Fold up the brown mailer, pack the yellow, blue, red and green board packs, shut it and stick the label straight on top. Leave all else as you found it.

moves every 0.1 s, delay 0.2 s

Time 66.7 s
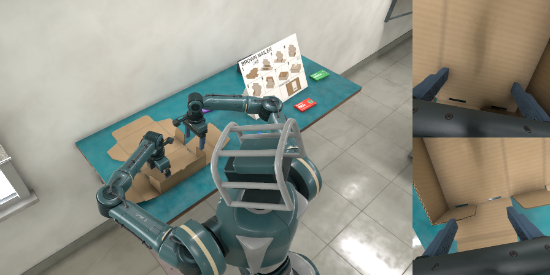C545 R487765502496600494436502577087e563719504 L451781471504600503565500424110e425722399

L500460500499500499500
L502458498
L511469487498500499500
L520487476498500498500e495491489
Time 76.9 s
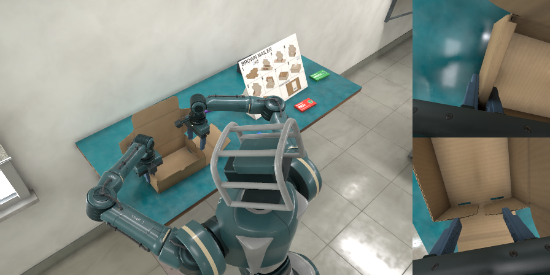C545 R488764499493600496436499576072e566719504 L442777461500600501577499564010e421713390

L500515501
L500518501
L500521501
hold
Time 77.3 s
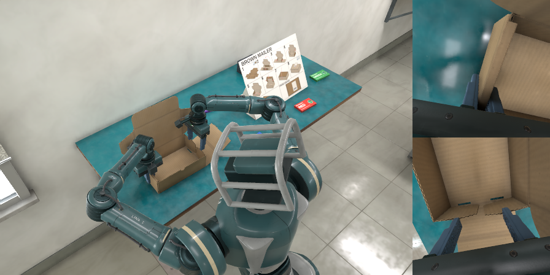C545 R488764499493600496436499576072e566719504 L442779461500600501577499564010e421714390

L501516500
L501512500
Le501500502
hold
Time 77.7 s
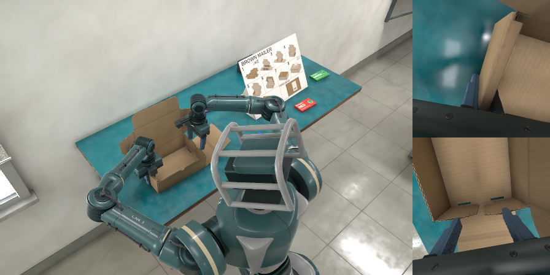C545 R488764499493600496436499576071e566719504 L442781461500600501577500564010e421715390

hold
R499496500499500498460
R500483501498502498460e498489498
R510480511496509499460e509490500
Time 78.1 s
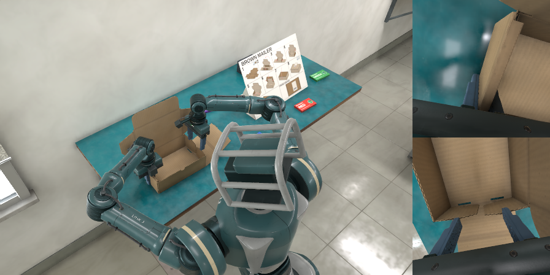C545 R489764499494600496436500576068e566718504 L442781461500600501577500564010e421714390

R523488523494517499460e522495502
R530496530491524499460
R529497529489529499460
R529497527488531499500
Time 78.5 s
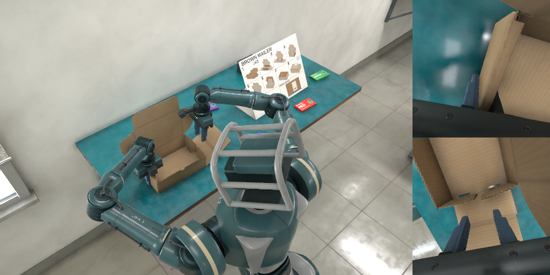C545 R496758507494599489453507588032e573716504 L442781461500600501577500564010e421714390

R529497526488531499500
R529497526489530499500
R529497527489530499500
R529498526489531499500e525502498
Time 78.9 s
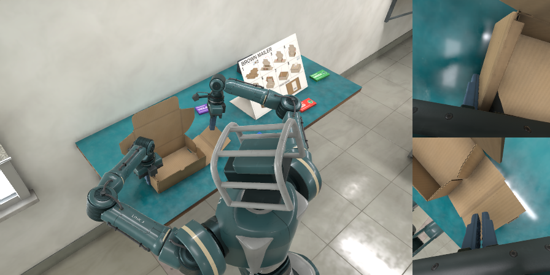C545 R509756517486596476496524597000e585719505 L442781461500600501577500564010e421714390

R528501525488531499500e524501497
R526509522488530499500
R522518519489530499500
R513528511489530499500
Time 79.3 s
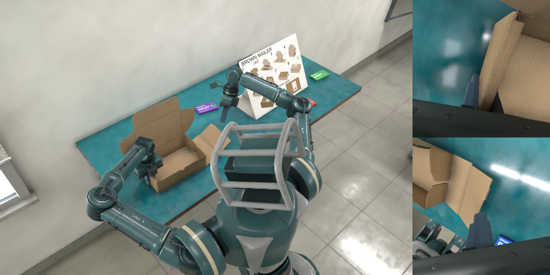C545 R520756528474591468537540584000e595720503 L442781461500600501577500564010e421714390

R504536502490529499500
R498544496493520499500
R492545492496509500500
R482530485
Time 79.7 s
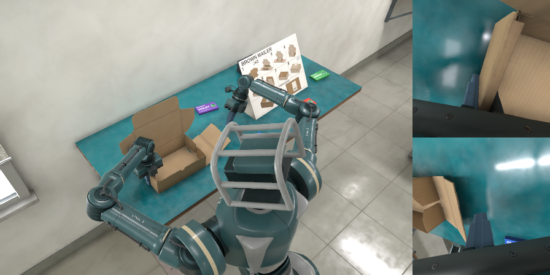C545 R524768530464587468564549559000e602725502 L442781461500600501577500564010e421714390

R473508479500500500510e492499503
R475480481
R482462487500500500524
R483458487
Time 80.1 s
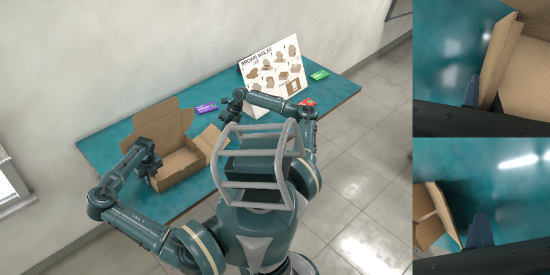C545 R515774522462587467567550556008e600728502 L442781461500600501577500564010e421714390

R479463484500500500521
R474470479
R470477476500500500519e481487503
R466487473e478489503
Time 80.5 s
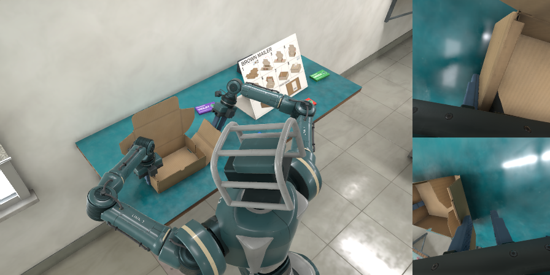C545 R508760517462587468567550556037e597724503 L442781461500600501577500564010e421714390

R465495472500500500509
R468506474
R471514476
R475524479
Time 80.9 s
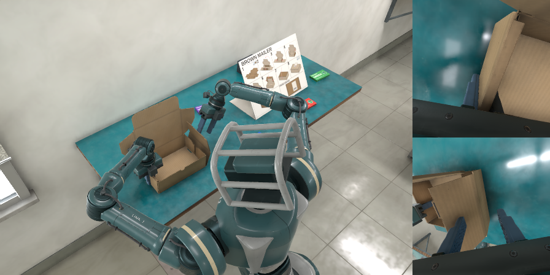C545 R493755504462587468567549556055e586720505 L442781461500600501577500564010e421714390

R479527483
R488521490
R495510496
hold
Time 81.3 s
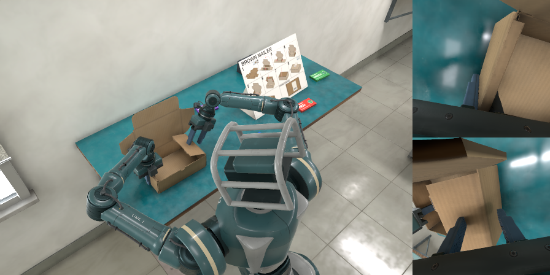C545 R485764497462587468567550555055e580723505 L442781461500600501577500564010e421714390

hold
R499508500505500494497e491491499
R498515500510499488495
R498519500512499485500
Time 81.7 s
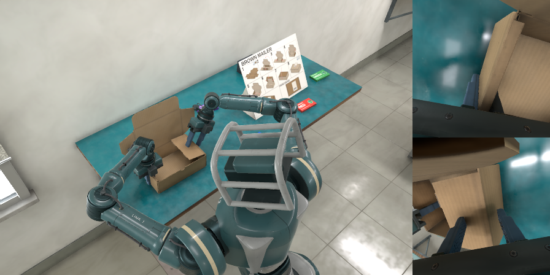C545 R485764497462587468567549556055e580723505 L442781461500600501577500564010e421714390

R500519501512500485495
R501518502513500485500
R502518502513500484500
R501518502512500486500
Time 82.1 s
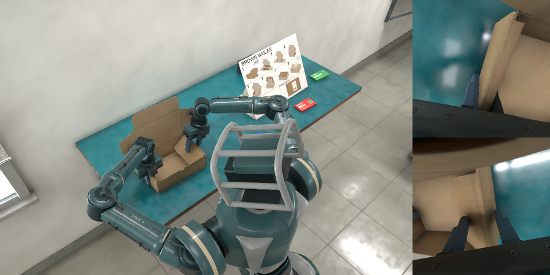C545 R484772496484598486575521563045e568717504 L442781461500600501577500564010e421714390

R500517502510500488500
R502512503506500493500
R504506505502500497462
R506501506
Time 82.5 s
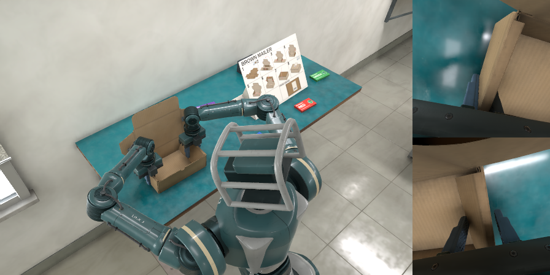C545 R484778497500600499577500564046e559716502 L442781461500600501577499564010e421714390

R506499506
R506499506
R507499507
hold
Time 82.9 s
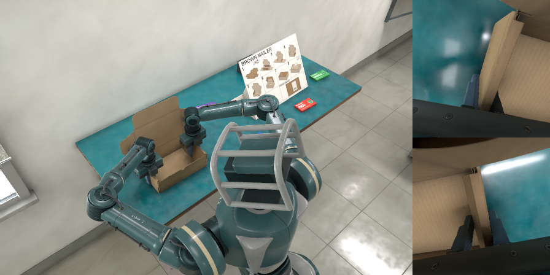C545 R486778498499600498577502564019e561716503 L442781462500600501577499564010e422714390

hold
R501503502
R501507502501499500497e500498500
R501511501
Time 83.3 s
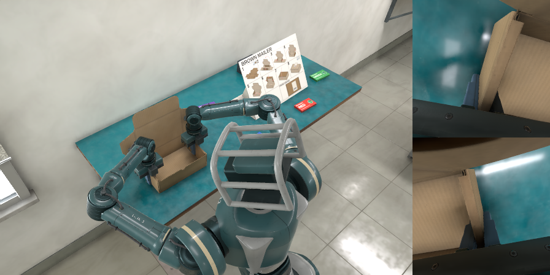C545 R487778499500600499577501564010e562716503 L443781462500600501577499564010e422714391

R502515501
R502519501
R502520501500498498504
R502518501
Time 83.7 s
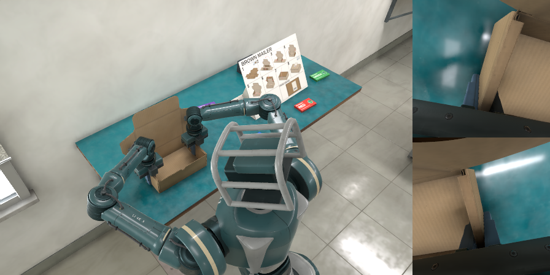C545 R487779499499600500578501563010e562716503 L443781462500600501577499564010e422714391

hold
R502512501
hold
hold
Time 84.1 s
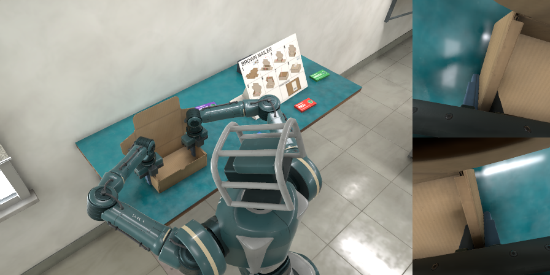C545 R487781499499600500577500564010e561717503 L443781462500600501577499564010e422714391

hold
R499501501500500500500 L499501501500500500500
hold
hold
hold
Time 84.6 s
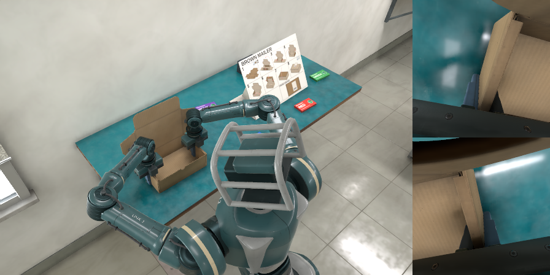C545 R487781500499600500578500563010e562717503 L443781462501600501578499563010e421714390

R500500500500500500500 L500500500500500500500
hold
hold
hold
hold
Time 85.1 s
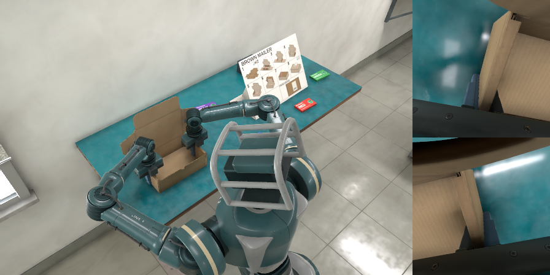C545 R487781500499600500578501562009e562717503 L443781462501600501578499563009e421714390

R500500500500499500521 L500500500500500500521
hold
hold
hold
hold
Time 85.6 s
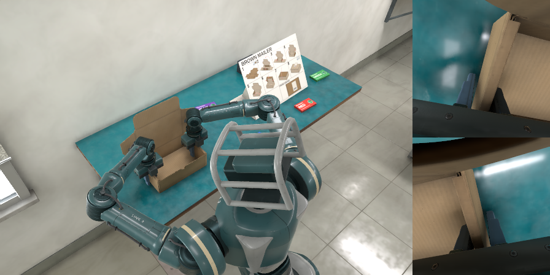C545 R487781500499600500578501563030e562717503 L443781462501600501578499563030e421714390

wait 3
R500499500 L500499500
R500495500e500495500 L500495500e500495501
R500489500e500489500 L500490500e500489501
R500484500e500483500 L500484500e500483501
R500480500e500479500 L500480500e500479500
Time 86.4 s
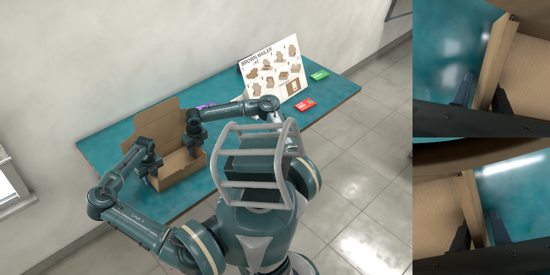C545 R487779500499600500578501563030e562714503 L443779462501600501578499563030e421712390

R500475500e500476500 L500474500e500476500
R500470500e500474500 L500470500e501474500
R500473500e500475500 L500473500e500476500
R500475500e500476500 L500476500e500477500
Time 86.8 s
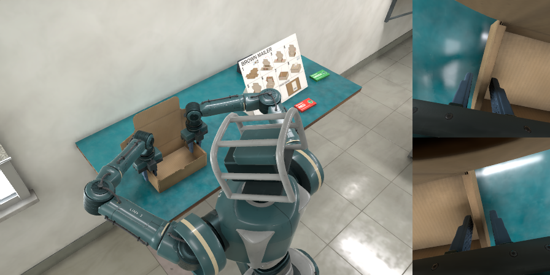C545 R487770500499600500578501563030e562705503 L443770462501600501578499563030e421702390

R500478500e500477500 L499478500e500477500
R500478500e500478500 L499477500e500477500
R500478500e500478500 L500478500e500478500
R500479500e500479500 L500479500e500478500
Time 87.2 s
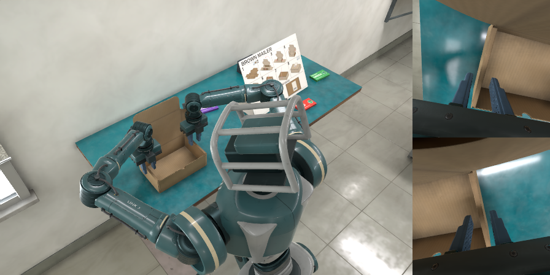C545 R487759500499600500578501563030e562695503 L442759462501600501578499563030e421692390

R500479500e500479500 L500479500e500478500
R500480500e500479500 L500479500e500478500
R500479500e500478500 L501479500e500479501
R500478500e500477500 L500478500e500478500
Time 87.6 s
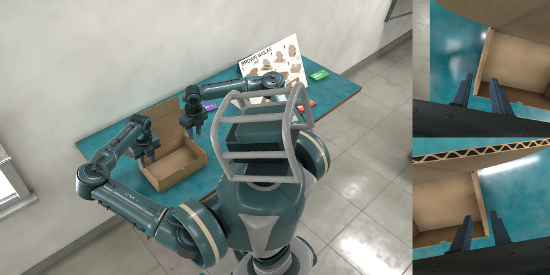C545 R487750500499600500578501563030e562686503 L442750462501600501578499563030e421683390

R500478500e500478500 L500478500e500478500
R500478500e500478500 L500478500e500478500
R500478500e500478500 L500478500e500478500
R500479500e500478500 L500479500e500478500
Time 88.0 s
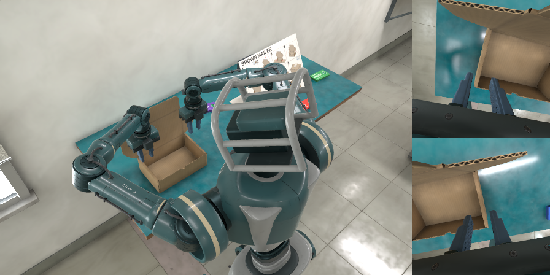C545 R487741500499600500578501563030e562677503 L443741462501600501578499563030e421674390

R500482500e499480500 L500482500e500480501
R500488500e499484500 L500488500e500484501
R500494500 L500494500
R500498500
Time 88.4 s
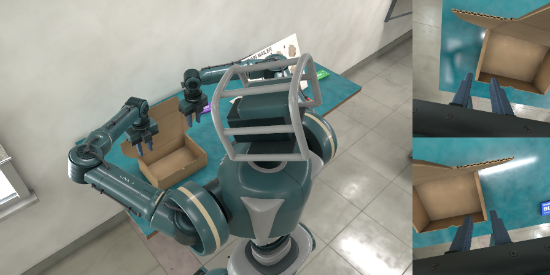C545 R487733500499600500578501563030e562668503 L443733462501600501578499563030e421665390

hold
hold
hold
R503499501500500500540 L499500497500501500500
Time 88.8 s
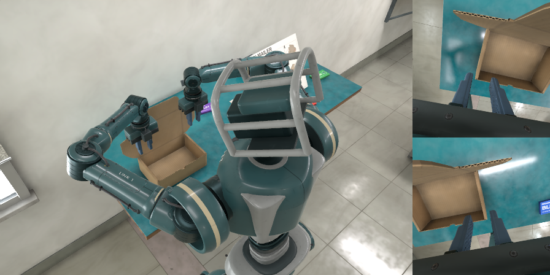C545 R487732500499600500578501563030e562668503 L443732462501600501578499563030e421665390

R521495505501498500540 L495505479500511500500
R540490509502495500540 L490511458500522500500
R551486511503494501540 L488514446500528500500
R552486511503494501540e554493501 L488514446499529500500e486505451
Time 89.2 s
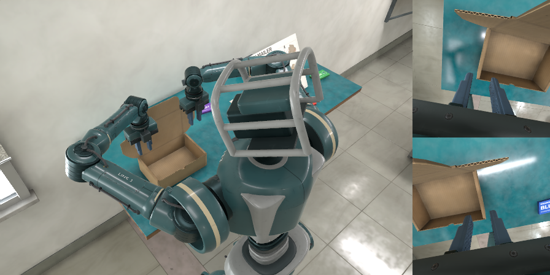C545 R492731501499600501576500565030e570667504 L441734456501600501584499554030e418666382

R552488512503494500540 L488515447499529500500
R551488511502494500538 L488515447499529499500
R551488511502494500500 L488515445499528499500
R552487511503494500500 L488514446499528500500
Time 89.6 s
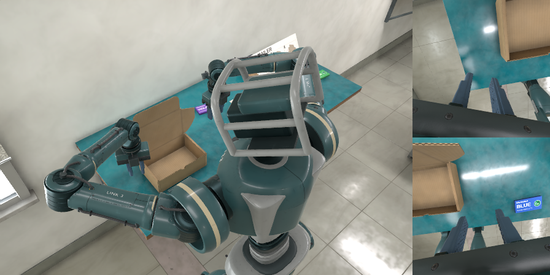C545 R514726506498600505570498571058e593666503 L436740434500600501599500516030e413669361

R552487512503494499500 L489514446499529500500
R551487512502494500500 L489514447499529500500
R551487511502494500500 L488514447499529500500
R552488511502494500500 L488514447500527500500
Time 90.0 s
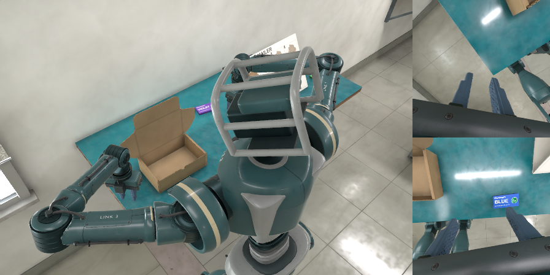C545 R535720510496600509564495577083e615669496 L431746411500600501597500474030e414674337

R551487511503494500500 L488515447500520499500
R551487511503494500500 L489514451499513499500
R551488512503494499500 L493509469499506500500
R551488512502495499500 L498503488
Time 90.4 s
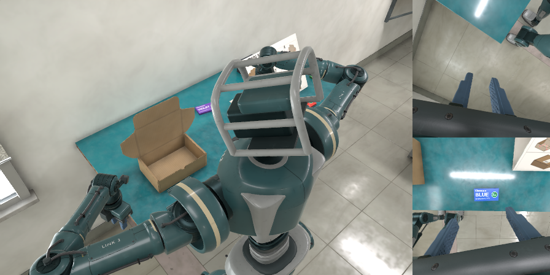C545 R557715515494599513557493582083e632676484 L426752389500600501583500444030e424680314

R551488512502495500500
R551488512502494500500e520520472
R551487511503494500500e515520476
R547488511503495500500e511517480
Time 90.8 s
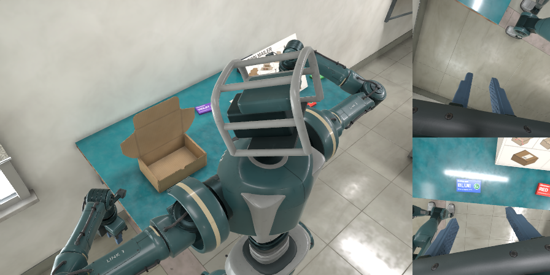C545 R578710520493598516550490586083e643683472 L424754384500600500581500442030e426681311

R531493507502497500500
hold
hold
hold
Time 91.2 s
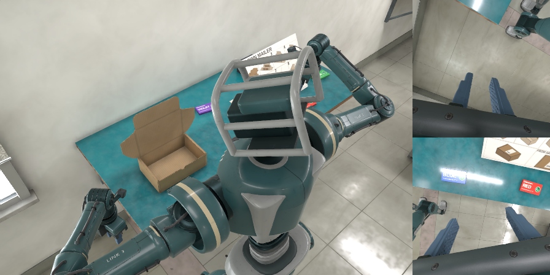C545 R595706523491598519544487589083e646688466 L425754384500600500581500442030e426681311

hold
hold
B500499500
B499498501
B498496502
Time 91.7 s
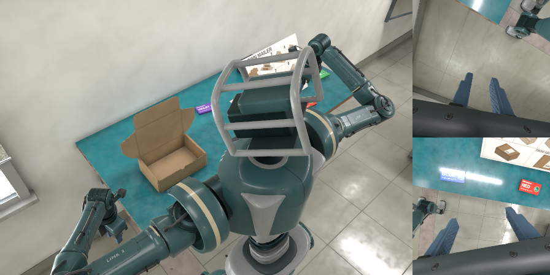C545 R594706523492598519544487589083e646688466 L424754384500600500581500442030e426681311

B498494503
L500500500 B498492504
B497491504
B496490505
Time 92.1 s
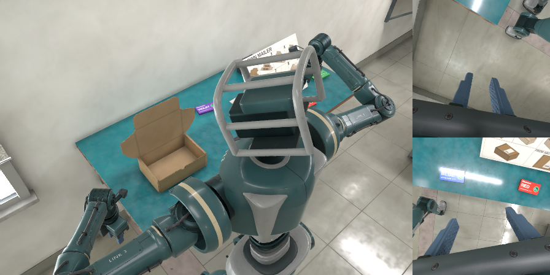C545 R595706524491598519544487589083e647688468 L426754384500600500582500442030e429681311

B495488506
B495486507
B495484508
B494483508
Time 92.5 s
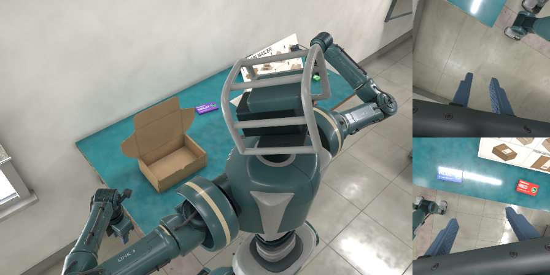C545 R597706526491598519542487590083e651688471 L431754383500600500582500443030e435681311

B493481509
B493480510
B493478511
B492477511
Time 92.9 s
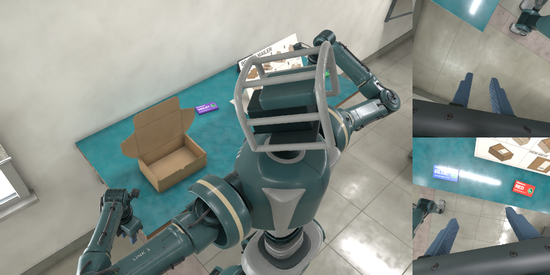C545 R601706530491598518540487591083e656688477 L438754383500600500584500445030e445681311

B491476512
B491475512
B491473513
B490471514
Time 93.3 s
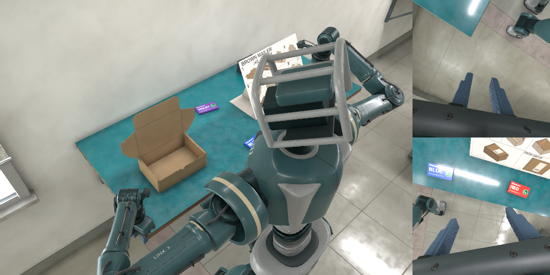C545 R605706535490598518538487592083e661688482 L447754383500600500585500448030e454681311

B489470515
B489469515
B489468515
B489467516
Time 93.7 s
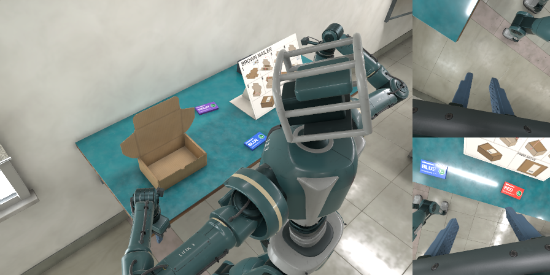C545 R612706543489598518533487593083e671688494 L460754384500600500588500452030e473681312

B488466517
B488465518
B488463518
B487462518
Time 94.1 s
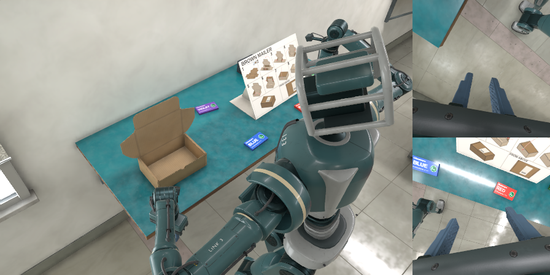C545 R618706551489598517529487595083e679688505 L474754385500600500590500456030e490681314

B487462518
B487462519
B487461519
B486460519
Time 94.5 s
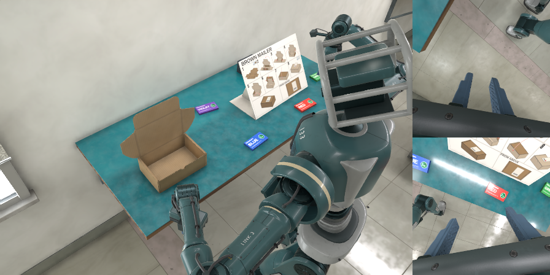C545 R624706561488598516524487596083e688688518 L489754388500600500592500461030e510681317

B486459520
B486458520
B486458520
B485458520
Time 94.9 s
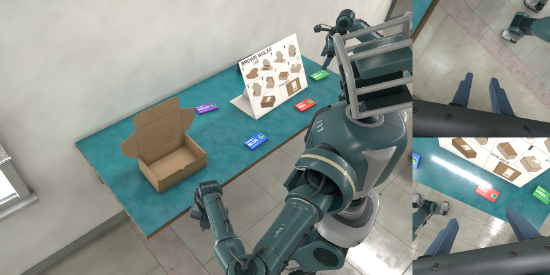C545 R630706570487598516519487597083e695688529 L504754390500600500594500466030e525681321

B485458521
B485457521
B486457521
B486457521
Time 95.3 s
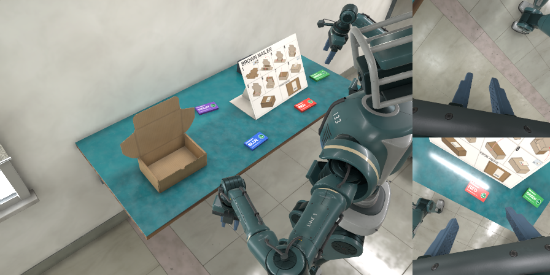C545 R637706583486598515512487598083e705688549 L523754395500600500596500472030e551681328

B486457521
B485457521
B485457521
B485457521
